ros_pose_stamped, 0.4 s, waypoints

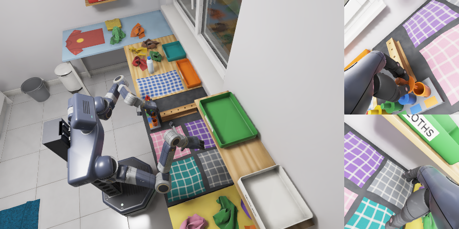R 557 -193 273, 0 0 -100, 100 0 0, 96, tips 15 -12 123, 21 106 124, 4 106 125, -13 107 122, -28 104 102. L 402 175 181, 1 0 -100, -100 0 -1, 7, tips 15 -33 124, 24 -54 126, 7 -58 125, -11 -43 56, -22 -42 51. Base. Camera 361 -652 1338, 12 56 -82, 95 -29 -6
right_pose: {position: {x: 0.5574, y: -0.1932, z: 0.2728}, orientation: {x: -0.707, y: -0.707, z: 0.001, w: 0.001}}
right_gripper: {position: 0.0960}
right_thumb: {thumb_x: 0.0149, thumb_y: -0.0119, thumb_z: 0.1231}
right_index: {index_x: 0.0211, index_y: 0.1056, index_z: 0.1242}
right_middle: {middle_x: 0.0039, middle_y: 0.1062, middle_z: 0.1253}
right_ring: {ring_x: -0.0125, ring_y: 0.1067, ring_z: 0.1216}
right_little: {little_x: -0.0281, little_y: 0.1043, little_z: 0.1022}
left_pose: {position: {x: 0.4019, y: 0.1748, z: 0.1813}, orientation: {x: -0.709, y: 0.706, z: -0.003, w: 0.005}}
left_gripper: {position: 0.0074}
left_thumb: {thumb_x: 0.0155, thumb_y: -0.0333, thumb_z: 0.1244}
left_index: {index_x: 0.0237, index_y: -0.0539, index_z: 0.1257}
left_middle: {middle_x: 0.0065, middle_y: -0.0575, middle_z: 0.1254}
left_ring: {ring_x: -0.0105, ring_y: -0.0427, ring_z: 0.0563}
left_little: {little_x: -0.0221, little_y: -0.0420, little_z: 0.0513}
base: {forward: 0.0000, left: 0.0000, turn_left: 0.000}

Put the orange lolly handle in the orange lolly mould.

right_pose: {position: {x: 0.5581, y: -0.1927, z: 0.2728}, orientation: {x: -0.707, y: -0.707, z: 0.000, w: 0.000}}
left_pose: {position: {x: 0.4010, y: 0.1745, z: 0.1771}, orientation: {x: -0.709, y: 0.706, z: -0.002, w: 0.000}}
left_gripper: {position: 0.0000}
left_thumb: {thumb_x: 0.0156, thumb_y: -0.0431, thumb_z: 0.1215}
left_index: {index_x: 0.0225, index_y: -0.0492, index_z: 0.1237}
left_middle: {middle_x: 0.0062, middle_y: -0.0516, middle_z: 0.1226}
left_ring: {ring_x: -0.0103, ring_y: -0.0426, ring_z: 0.0564}
left_little: {little_x: -0.0216, little_y: -0.0415, little_z: 0.0517}
base: {forward: 0.0001, left: -0.0001, turn_left: 0.000}
